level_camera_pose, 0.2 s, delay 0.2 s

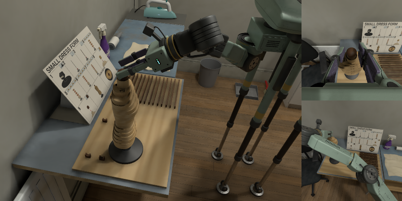R -58 368 560, -82 55 16, 20 0 98, 38. Base. Camera 756, 3 65 76, 100 -4 0
R485592390418555516520500598038 B500500500

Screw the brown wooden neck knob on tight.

R485592391420555476471500596038
